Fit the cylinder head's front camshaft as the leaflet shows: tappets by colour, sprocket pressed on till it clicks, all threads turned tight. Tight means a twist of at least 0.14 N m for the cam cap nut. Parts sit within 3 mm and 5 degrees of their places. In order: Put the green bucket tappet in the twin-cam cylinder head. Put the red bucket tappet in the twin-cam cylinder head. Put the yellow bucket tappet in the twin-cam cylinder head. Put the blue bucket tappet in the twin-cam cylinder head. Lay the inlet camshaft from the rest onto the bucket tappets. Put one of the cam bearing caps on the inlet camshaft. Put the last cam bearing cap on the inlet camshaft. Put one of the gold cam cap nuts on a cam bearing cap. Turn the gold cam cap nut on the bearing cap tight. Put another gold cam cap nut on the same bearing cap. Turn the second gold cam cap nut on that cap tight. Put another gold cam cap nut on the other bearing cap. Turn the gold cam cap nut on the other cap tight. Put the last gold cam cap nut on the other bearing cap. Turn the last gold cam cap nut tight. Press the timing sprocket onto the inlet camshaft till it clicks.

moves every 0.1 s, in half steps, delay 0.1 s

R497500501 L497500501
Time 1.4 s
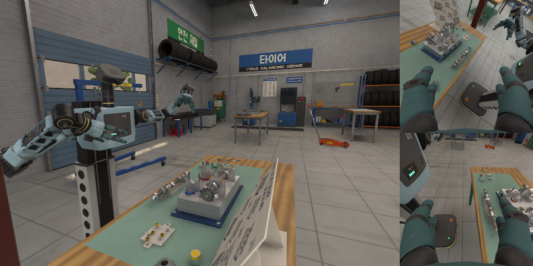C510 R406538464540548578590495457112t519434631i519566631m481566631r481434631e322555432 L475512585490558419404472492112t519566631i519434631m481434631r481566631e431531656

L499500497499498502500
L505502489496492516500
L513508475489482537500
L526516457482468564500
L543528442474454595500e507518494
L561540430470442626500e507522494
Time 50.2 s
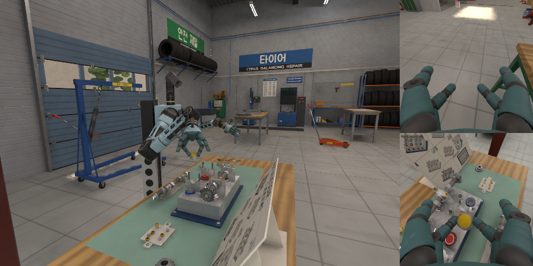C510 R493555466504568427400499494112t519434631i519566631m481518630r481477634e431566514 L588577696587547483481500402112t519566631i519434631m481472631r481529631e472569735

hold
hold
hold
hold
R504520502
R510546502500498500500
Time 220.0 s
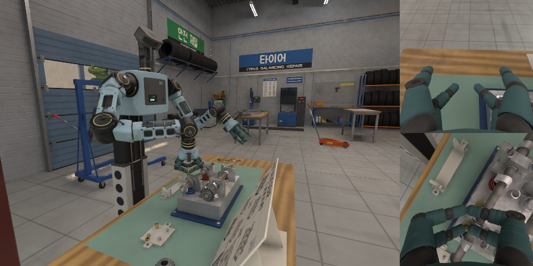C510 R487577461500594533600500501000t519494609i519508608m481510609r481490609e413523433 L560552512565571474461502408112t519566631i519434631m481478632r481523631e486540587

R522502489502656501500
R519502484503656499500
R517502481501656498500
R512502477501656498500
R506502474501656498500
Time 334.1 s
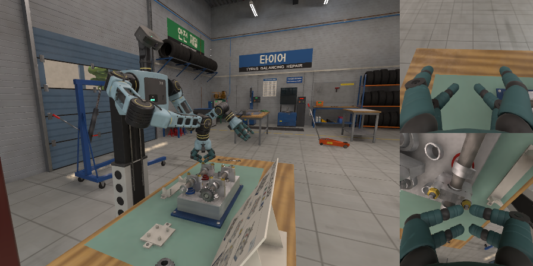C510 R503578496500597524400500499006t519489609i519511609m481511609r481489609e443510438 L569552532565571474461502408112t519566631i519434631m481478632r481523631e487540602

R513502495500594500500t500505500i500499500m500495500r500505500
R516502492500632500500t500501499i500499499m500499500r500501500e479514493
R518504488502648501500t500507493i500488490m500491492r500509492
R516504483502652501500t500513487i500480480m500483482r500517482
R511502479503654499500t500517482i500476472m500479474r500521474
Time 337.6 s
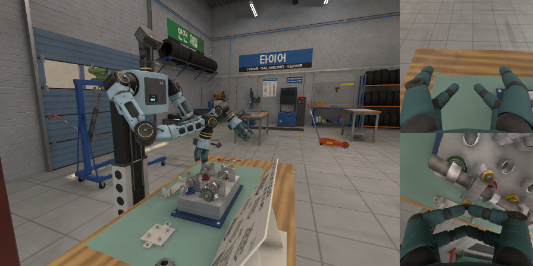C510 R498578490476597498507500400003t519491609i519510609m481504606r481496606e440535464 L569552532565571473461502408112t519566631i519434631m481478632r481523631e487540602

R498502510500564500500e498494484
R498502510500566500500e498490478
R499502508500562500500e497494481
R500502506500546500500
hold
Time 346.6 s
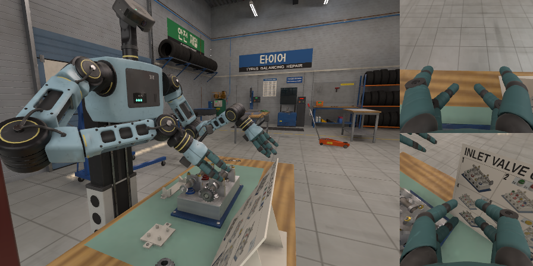C510 R516553398576564513517500402029t519477631i519523631m481523631r481477631e408520352 L574552452565571473460502408112t519566631i519434631m481478632r481523631e493540522

R482514492498508510500
R463534478497516523500
R437562459497526538500
R419582445497534550500
R406596435499540560500
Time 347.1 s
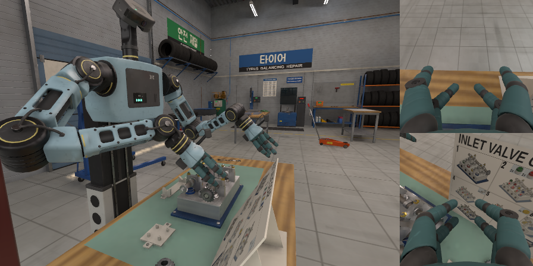C510 R511558395570571508510500401029t519477631i519523631m481523631r481477631e407520352 L574552452565571473460502408112t519566631i519434631m481478632r481523631e493540522

R399600430501544565500
R395604429505546567500
R396604427509546567500e494496498
R400602428513544564500e496496498
R406596433515540558500e498498499
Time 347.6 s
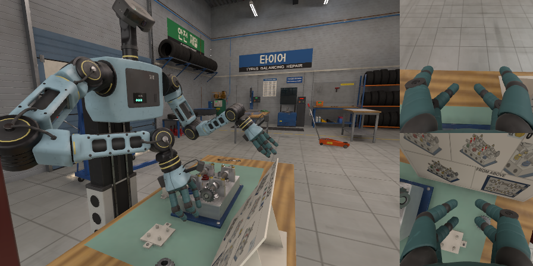C510 R490579380533594494481501402029t519477631i519523631m481523631r481477631e403519352 L574552452565571473460502408112t519566631i519434631m481478632r481523631e493540522

R423578445513534547500
R441558460512524535500
R466532477507514520500
R482514491
hold
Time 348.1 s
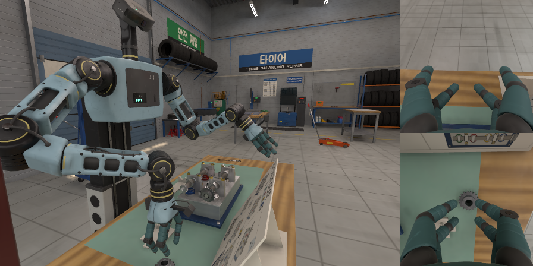C510 R475595369501600499459500409029t519477631i519523631m481523631r481477631e403519352 L574552452565571473460502408112t519566631i519434631m481478632r481523631e492539522

R497500501500502500500
hold
hold
R500518500t500504499i500494499m500494499r500505499
R500538500t500516494i500476491m500476491r500523491
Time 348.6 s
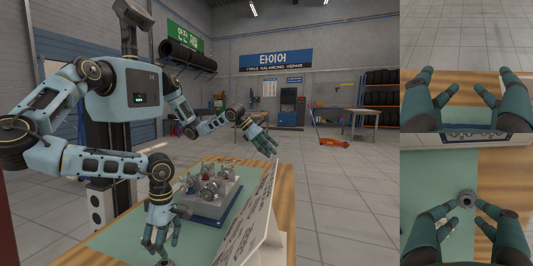C510 R474595369500600500458500409029t519477631i519523631m481523631r481477631e403519352 L574552452565571473460502408112t519566631i519434631m481478632r481523631e493539522

R500552500t500506499i500491498m500491498r500509498
R500552500t500517493i500475488m500475488r500525488
R498546499t500493503i500510504m500510504r500490504
R497538501
R497524501t500490504
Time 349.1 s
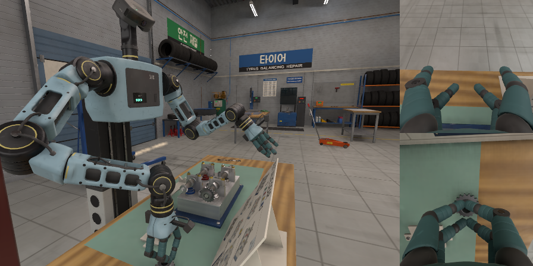C510 R475604369500600500458500409000t519491627i519504625m481506626r481494626e404523354 L574552452565571473460502408112t519566631i519434631m481478632r481523631e493539522

Rm500510504r500490504
Rm500512505r500488505
Rm500514505r500486505
Rm500516506r500484506
Rm500518506r500482506
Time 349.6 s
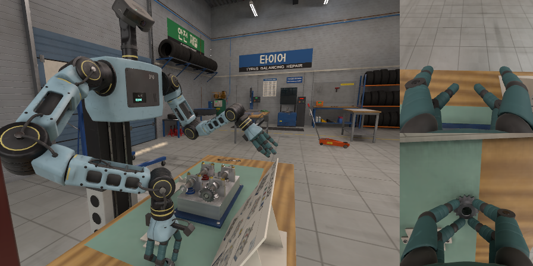C510 R474606369500600500458500409021t519481631i519518631m481510627r481490627e405523355 L574552452565571473460502408112t519566631i519434631m481478632r481523631e493539522

Rt500505500i500495500m500510505r500495505
Rm500508504r500497504
Rt500505500
Rt500505500i500495500r500498503
Rt500505500i500495500r500499503
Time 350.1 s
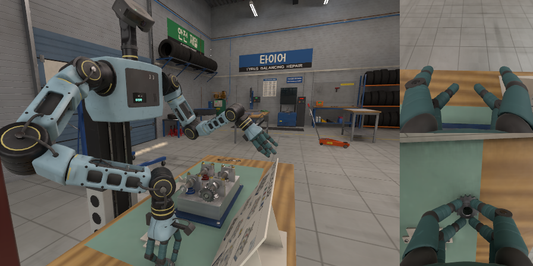C510 R475605369500600500458500409012t519486631i519514631m481512628r481492628e405524355 L574552452565571473460502408112t519566631i519434631m481478632r481523631e493539522

Rt500505500i500495500
Rt500505500i500495500r500499503
Rt500505500i500499500r500500503
Rt500505500i500500499
Rt500502500i500497499m500505502r500496502
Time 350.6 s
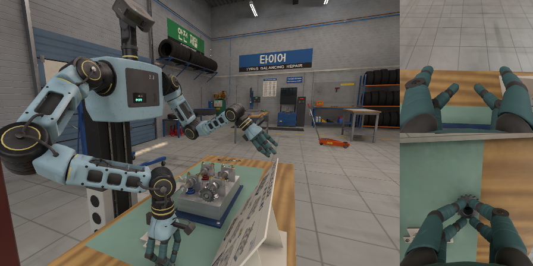C510 R475605369500600500458500409002t519493631i519512632m481513629r481494629e405524355 L574552452565571473460502408112t519566631i519434631m481478632r481523631e493539522

Rt500502498i500492497m500499500r500501500
Rt500503498i500488496m500496500r500503499
Rt500504497i500488495m500496499r500504498
Rt500505497i500487495m500495499r500506498
Rt500506497i500486494m500494498r500507497
Rt500507497i500486494m500494499r500508498
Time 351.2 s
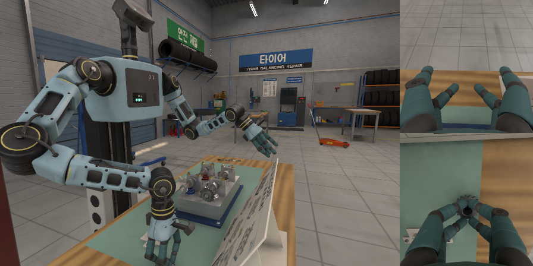C510 R475605369500600500458500409000t519495630i519509631m481511628r481494628e405524355 L574552452565571473460502408112t519566631i519434631m481478632r481523631e493539522

Rt499506497i500487494r500507498
R496508500t499500499i500494497m500499501r500500501
R496500500t499489501i500506500m500507503r500489503
R496494500t499482502i500514501m500513504r500482504
R496490500t500482502i500515501m500515504r500480504
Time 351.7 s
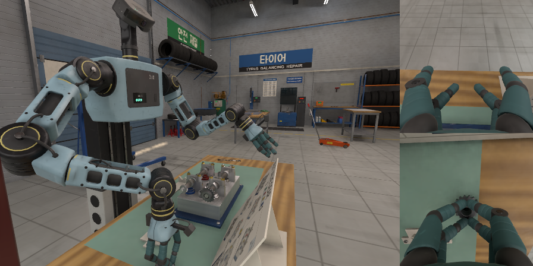C510 R475605369500600500458500409002t519491630i519509630m481510627r481495627e405524355 L574552452565571473460502408112t519566631i519434631m481478632r481523631e493539522

R497490501t500489501m500516504r500479504
R497492503t500496500m500507501r500486502
R498494504m500502500r500496500
Rm500499500r500502500
hold
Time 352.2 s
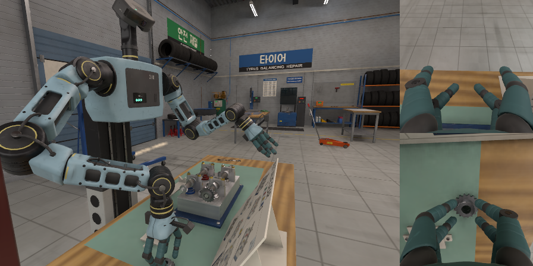C510 R474604369500600500458500409030t518477631i519523631m481524631r481474631e404523354 L574552452565571473460502408112t519566631i519434631m481478632r481523631e493539522

Rm500499500
Rr500501500
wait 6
R498500504
R497502503
R497504503
R497506501
R499508502
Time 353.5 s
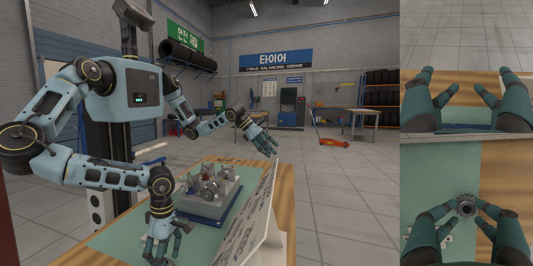C510 R474604369500600500458500409030t518477631i519523631m481523631r481477631e404523354 L574552452565571473460502408112t519566631i519434631m481478632r481523631e493539522

R499512502
R499514502
R497514501
R497510501
hold
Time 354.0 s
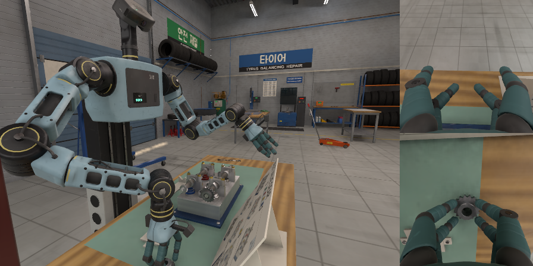C510 R474607369500600500458500409030t518477631i519523631m481523631r481477631e404524355 L574552452565571473460502408112t519566631i519434631m481478632r481523631e493539522

hold
hold
Rt500506500i500495500m500495500r500506500
hold
Rt500506500i500495500m500495500r500506500
Rt500506500i500494500m500495500r500506500
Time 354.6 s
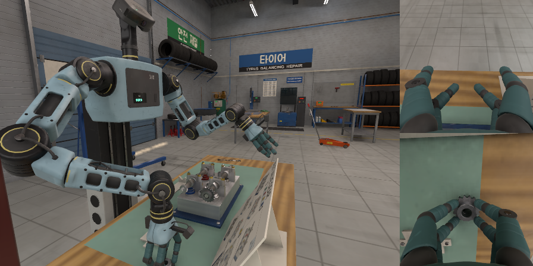C510 R474608369500600500458500409023t518481631i519520631m481521631r481480631e404524355 L574552452565571473460502408112t519566631i519434631m481478632r481523631e493539522

Rt500506500i500495500m500495500r500506500
Rt500501500i500497500m500495500r500506500
Rt500502499i500497499m500498499r500503499
Rt500505498i500492497m500493498r500507497
Rt500508497i500489496m500490496r500510496
Rr500510496
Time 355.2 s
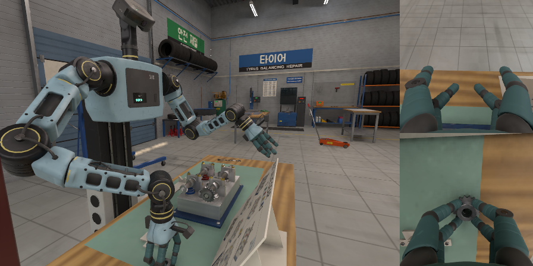C510 R474608369500600500458500409015t519485631i519516631m481516631r481485632e404524355 L574552452565571473460502408112t519566631i519434631m481478632r481523631e493539522

hold
hold
R499474502
R498446504500496500500
R498418514500478500500
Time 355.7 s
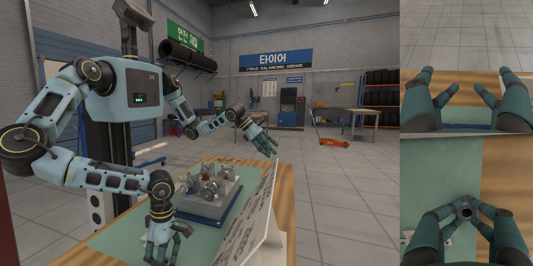C510 R474606369500600500458500409014t519486631i519516631m481515631r481486631e404524355 L574552452565571473460502408112t519566631i519434631m481478632r481523631e493539522

R495406533499456502500
R494414552499432502500i500488495m500490496r500510496e505470476
R492428566499414502500t500507497i500487495m500489496r500511495
R490450576500402500500t500508497i500486494m500488495r500513495
R488468582501398498500
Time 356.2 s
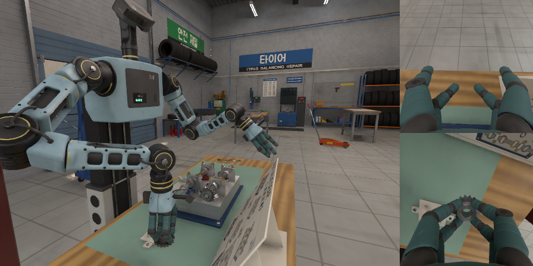C510 R473590377500600499495499400013t519486631i519515631m481515631r481486631e403518351 L574552452565571473460502408112t519566631i519434631m481478632r481523631e493540522

R487484579506402485500r500512495
R486492572515410469500t499508497i500487495
R487498557529424451500
R487500549542436440500
R487502538553448433500
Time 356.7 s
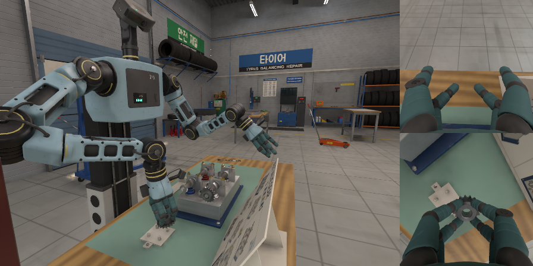C510 R472587392516598512557501418012t519487631i519515631m481515630r481486631e400515349 L574552452565571473460502408112t519566631i519434631m481478632r481523631e493540522

R488500530562456434500
R492500518559466440500
R500500506554476449500
R502502501549482453500e471528523
R503506503558482455500
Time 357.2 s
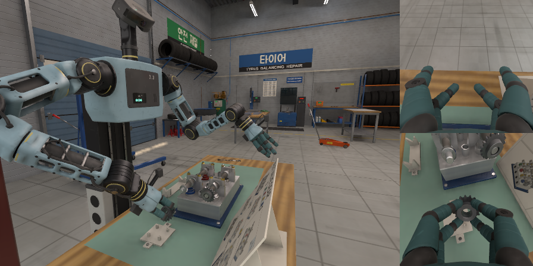C510 R470587399541572556579502439012t519487631i519515631m481515630r481486631e389503346 L574552452565571473460502408112t519566631i519434631m481478632r481523631e493540522

R500506511568478450500
R501502513576478447500
R501500513577478450500
R501500513564482459500
R500500515551484471500
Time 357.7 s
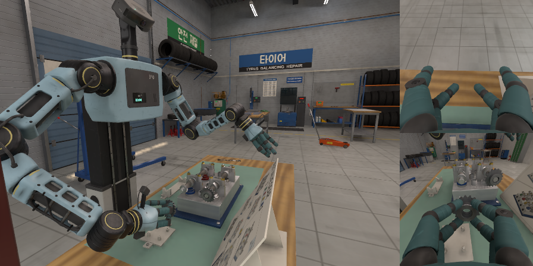C510 R470588401546521586588501453012t519487631i519515631m481515630r481487631e388522358 L574552452565571473460502408112t519566631i519434631m481478632r481523631e493539522

R499500513531490482500
hold
hold
hold
hold
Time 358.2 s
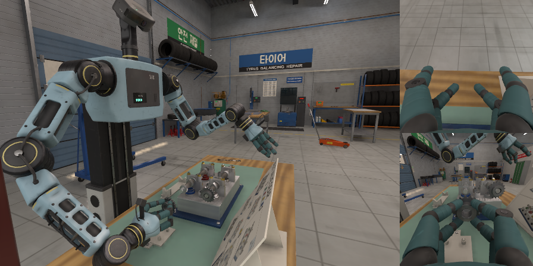C510 R470587402542500591591500458012t519487631i519515631m481515630r481487631e395532366 L574552452565571473460502408112t519566631i519434631m481478632r481523631e493539522

hold
R508494523501500503500
R517490544505498504500
R526484567506498507500
R531482578506498507500
R528486570504498506500
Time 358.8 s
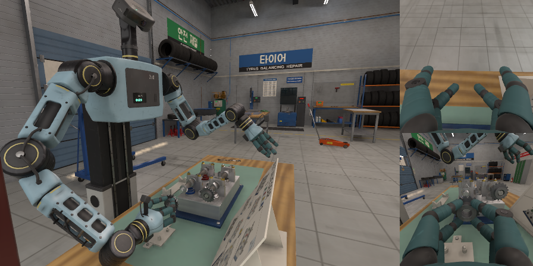C510 R472586408541499591591503459012t519487631i519515631m481515630r481487631e395533367 L574552452565571473460502408112t519566631i519434631m481478632r481523631e493539522

R522490557505500504500
R517494544
R514496534
R508496523
R504498512
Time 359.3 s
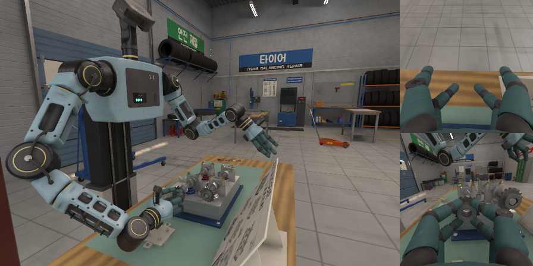C510 R477584419541498591591507459012t519487631i519515631m481515630r481487631e397536370 L574552452565571473460502408112t519566631i519434631m481478632r481523631e493539522

hold
Ri501486495m501489496r501512495
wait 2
R498498504i501487495m501489496r501512495
R501498507
R504500512i501487494m501489495r501512495
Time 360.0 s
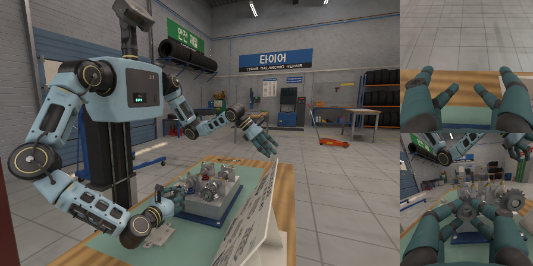C510 R478584421541498591591507459012t519487631i519515631m481515630r481487631e397536371 L574552452565571473460502408112t519566631i519434631m481478632r481523631e493539522

R505500515i501487494m501489495r501512495
R505500515i501487494m501489495r501512495
R505498515i501487495m501489496r501512495
R505498515i501487495m501489496r501512495
R505498515i501487495m501489496r501512495
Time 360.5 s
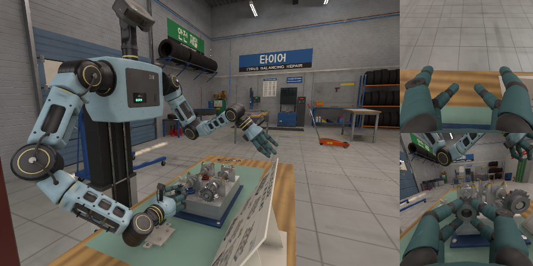C510 R479585423541498591591507459012t519487631i519515630m481515630r481487631e397537372 L574552452565571473460502408112t519566631i519434631m481478632r481523631e493539522

R505498515i501487495m501489496r501512495
R505498515i501487495m501489496r501512495
R504498517i501487495m501489496r501512495
R504498517i501487495m501489496r501512495
R506498518i501487495m501489496r501512495
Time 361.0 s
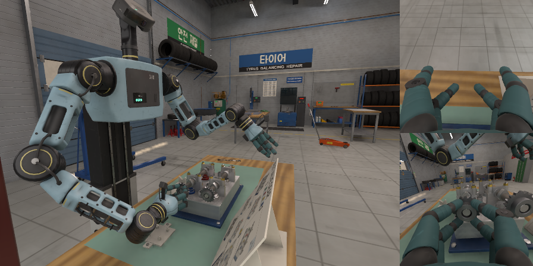C510 R480584426541498591591507459012t519487631i519515630m481515630r481487631e398538373 L574552452565571473460502408112t519566631i519434631m481478632r481523631e493539522

R507498520i501487495m501489496r501512495
R508498523i501487495m502489496r502512495
R498498504i502487495m502489496r502512495
Ri502487495m502489496r502512495
Ri502487495m502489496r502512495
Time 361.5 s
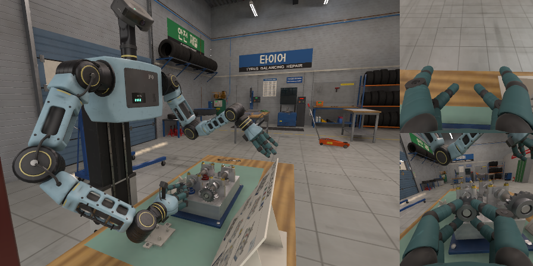C510 R481584426541498591591506459012t519487631i519515630m481515630r481487630e398538373 L574552451565571473460502408112t519566631i519434631m481478632r481523631e493539522

Ri502487495m502489496r502512495
Ri502487495m502489496r502512496
Ri502487495m502489496r502512496
R500498504i502487495m502489496r502512496
R503498508i502487495m502489496r502512495
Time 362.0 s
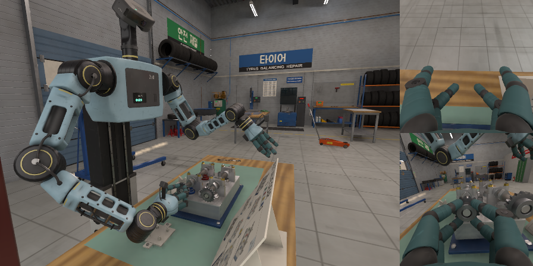C510 R481584426541498591591507459012t519487631i519515631m481515630r481487630e398538373 L574552452565571473460502408112t519566631i519434631m481478632r481523631e493539522

R503498508501500498500i502487495m502489496r502512496
R500498504i502487495m502489496r502512495
R498498499i502487495m502489496r502512496
R496498494i502487495m502489496r502512496
R494498493i502487495m502489496r502512496
Ri502487495m502489496r502512495
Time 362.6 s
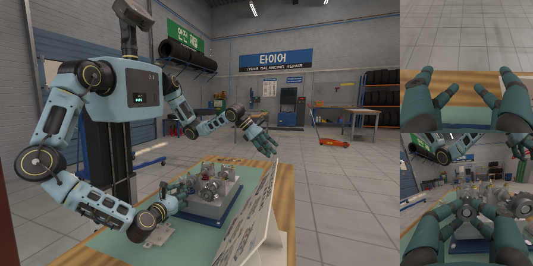C510 R481584426541498591591506459012t519487631i519515631m481515630r481486631e398538373 L574552452565571473460502408112t519566631i519434631m481478632r481523631e493539522

Ri502486495m502489496r502512495
R496500494i502486495m502489496r502512495
Ri502486495m502488496r502512495
Ri502486495m502488496r502512495
Ri502487494m502489495r502512495
